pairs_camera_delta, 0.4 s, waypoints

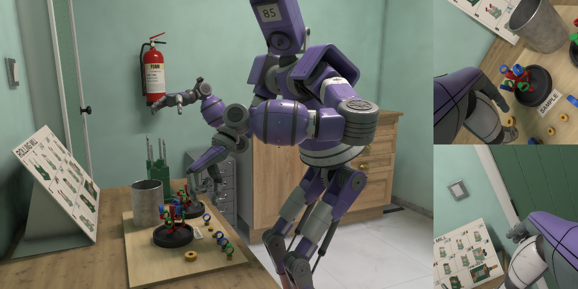R -209 -143 1326, -22 67 -71, -98 -17 14, 96, tips 15 -12 123, 21 106 124, 4 106 125, -13 107 122. L -27 142 794, 13 98 -12, 98 -11 18, 15, tips 15 -26 124, 16 -67 126, 6 -44 74, -10 -40 66. Base. Camera 1224, -3 -98 -22

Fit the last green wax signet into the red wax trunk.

R: position x=+0 y=+0 z=+0 thumb thumb_x=+0 thumb_y=+0 thumb_z=+0 index index_x=+0 index_y=+0 index_z=+0 ring ring_x=+0 ring_y=+0 ring_z=+0 | L: position x=+47 y=+55 z=-72 rotation rx=-4.6 ry=-5.2 rz=+0.0 grip=-1 thumb thumb_x=+0 thumb_y=+0 thumb_z=+0 index index_x=+0 index_y=+0 index_z=+0 middle middle_x=+0 middle_y=+0 middle_z=+0 ring ring_x=+0 ring_y=+0 ring_z=+0 | base forward=+0 left=+0 turn_left=+0.0
